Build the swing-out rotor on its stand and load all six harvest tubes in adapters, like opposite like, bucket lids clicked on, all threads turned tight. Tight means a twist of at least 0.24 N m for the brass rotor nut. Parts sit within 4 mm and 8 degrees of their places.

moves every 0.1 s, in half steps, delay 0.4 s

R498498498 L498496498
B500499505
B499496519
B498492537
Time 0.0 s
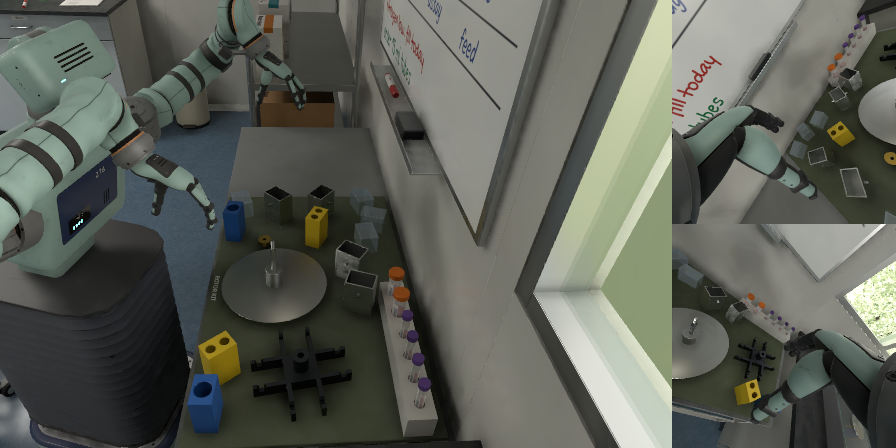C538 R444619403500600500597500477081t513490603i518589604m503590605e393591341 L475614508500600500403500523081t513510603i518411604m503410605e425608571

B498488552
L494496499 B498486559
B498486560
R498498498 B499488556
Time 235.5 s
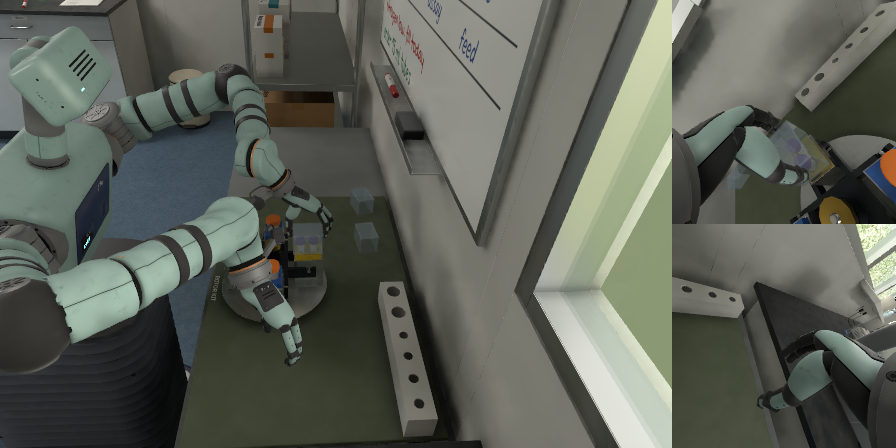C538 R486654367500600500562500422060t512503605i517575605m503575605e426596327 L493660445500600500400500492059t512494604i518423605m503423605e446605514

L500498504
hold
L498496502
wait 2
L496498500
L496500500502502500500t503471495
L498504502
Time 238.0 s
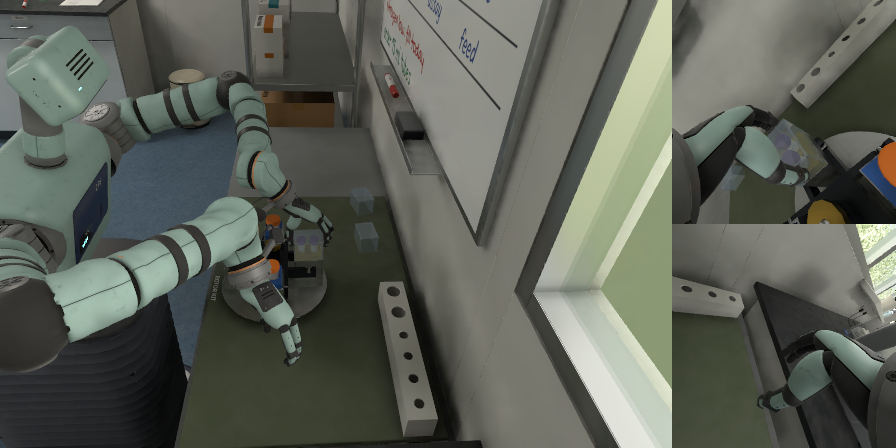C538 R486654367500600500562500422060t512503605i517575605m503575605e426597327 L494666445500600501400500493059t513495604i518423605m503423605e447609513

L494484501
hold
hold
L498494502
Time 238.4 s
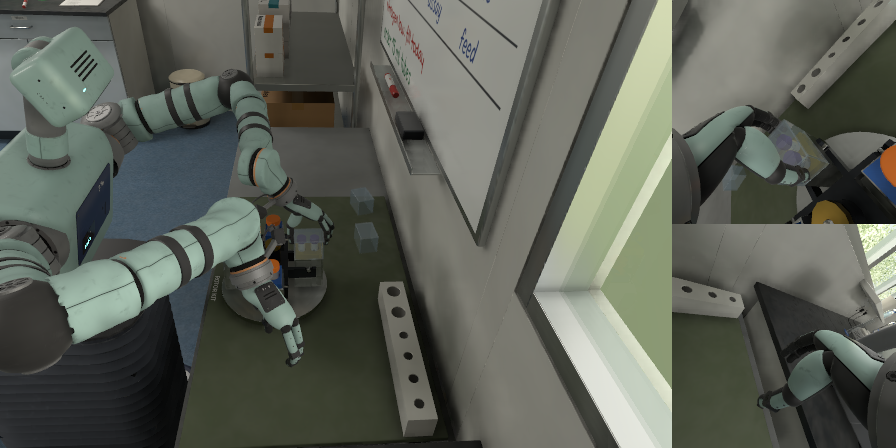C538 R486654367500600500562500422060t512503605i517575605m503575605e426597327 L494664444499600501400499493059t513495604i518424605m503423605e447608513

hold
hold
L496498502
L498504502
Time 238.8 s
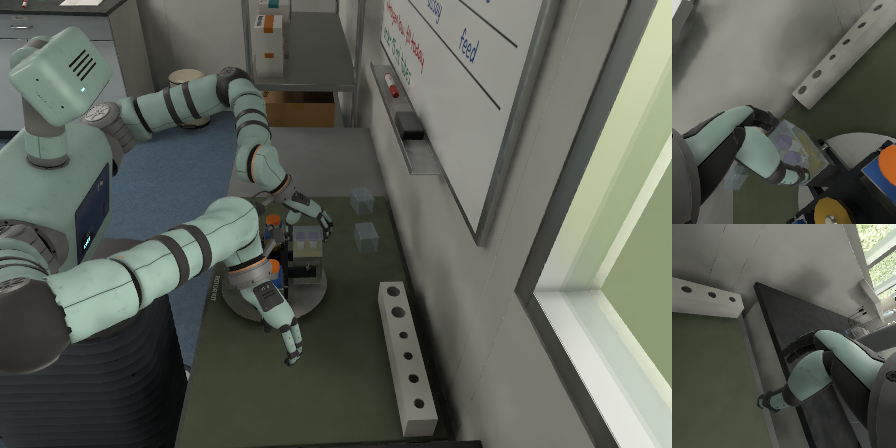C538 R486654367500600500562500422060t512503605i517575605m503575605e426596327 L493663444499600501400499493059t513495604i518424605m503423605e447607513

L498504502
L498500502
L498498502
hold
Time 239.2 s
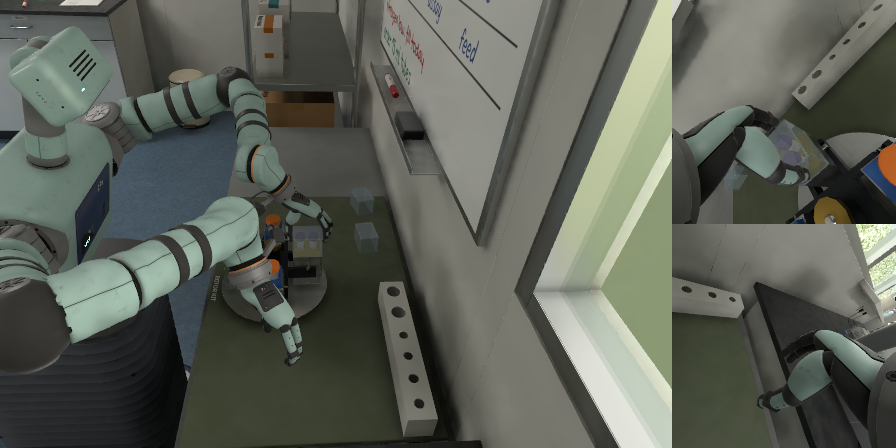C538 R486654367500600500562500422060t512503605i517575605m503575605e426596327 L493663444499600501400499493059t513495604i518424605m503423605e447607513

hold
L496496502t501477497i500513500m500508499
Lt500492500i500504500m500503500
Lt500501500i500499500m500499500
L498490502t500502500i500499500m500499500
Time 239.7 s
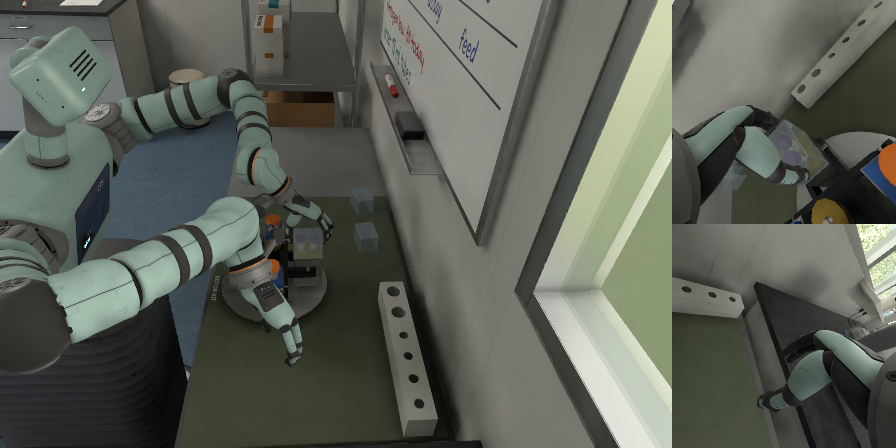C538 R486654367500600500562500422060t512503605i517575605m503575605e426596327 L494664444499600501400500493059t513495604i518423605m503423605e447608513

L496476502t500502500i500499500m500499500
L499464506t500501500i500498500m500498500
L514460519498498500500t500505499i500495500m500495500
L531464537498496500500t500508500i500494500m500494500
L547486555500496500500t500505500i500497500m500497500
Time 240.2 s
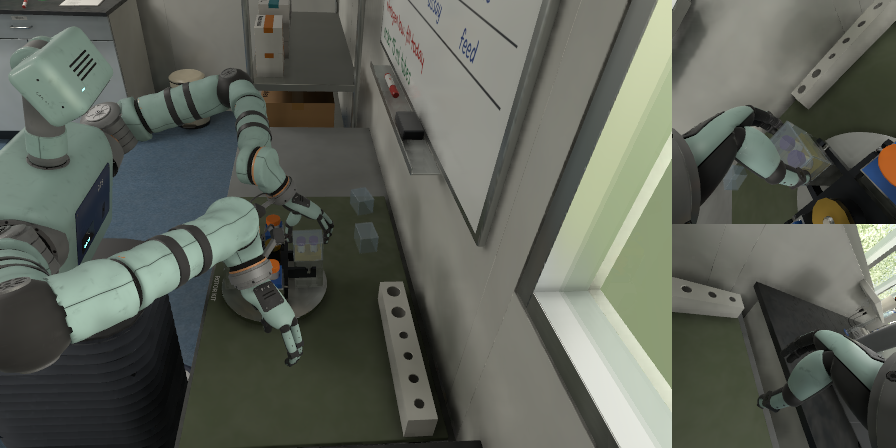C538 R486654367500600500562500422060t512503605i517575605m503575605e426596327 L493663444499600501400500493064t513498604i518421605m503422605e447607513

L558512566500496500500i500501500m501500500
L562528568500494498500m500502500
L560536566500494498500t500499500
L556540564500494498500i500501500m500501500
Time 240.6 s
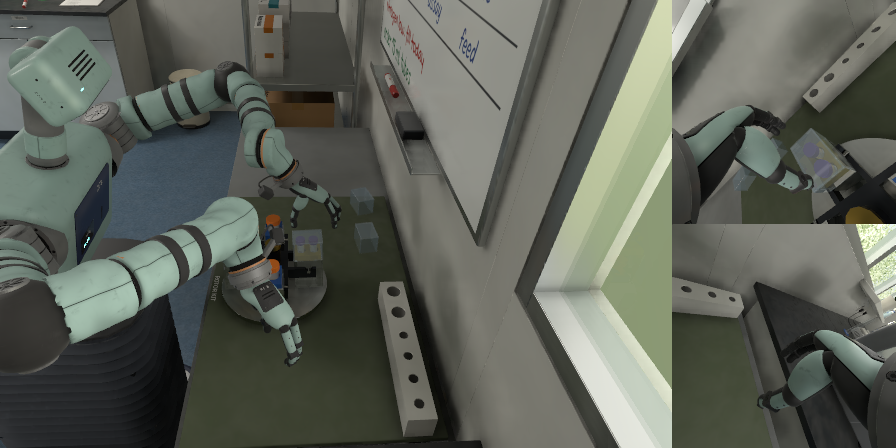C538 R486654367500600500562500422060t512503605i517575605m503575605e426596327 L498656450499600501400499491076t513504604i518416605m503416605e445605516

L554542563500494498500
L554544561498494498500
L553548559
L549548553500496498500
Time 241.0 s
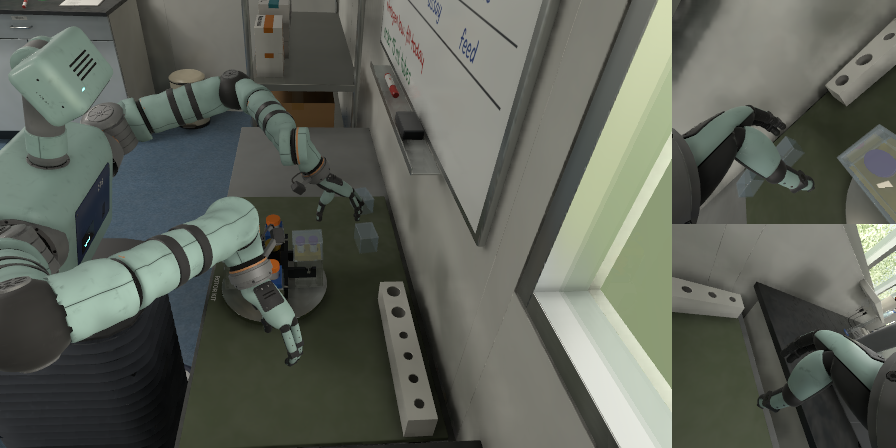C538 R486654367500600500562500422060t512503605i517575605m503575605e426596327 L512663465499600501401499487074t513504604i518417605m503418605e445612522

L542546546500494498500
L527536533
L512526517
L503512508
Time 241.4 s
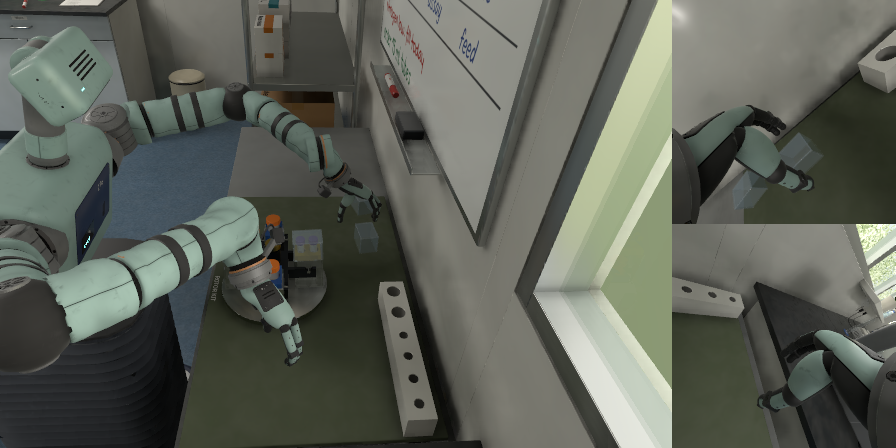C538 R486654367500600500562500422060t512503605i517575605m503575605e426596327 L525674478499600500401499484073t513504604i518418605m503418605e446621525

L500504504
L498498502500498500500
L498496500
hold
